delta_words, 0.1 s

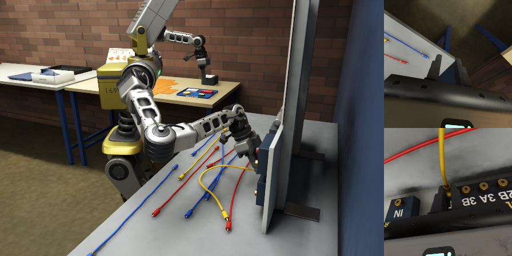R 220 505 887, 43 88 -20, 41 1 91, 13. L 63 364 1656, 14 99 0, 0 0 100, 28. Base. Camera 569, -1 37 93, 100 1 0

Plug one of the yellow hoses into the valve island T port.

R left 1 away 1 tipaway 0 close 12 L right 0 B500500500
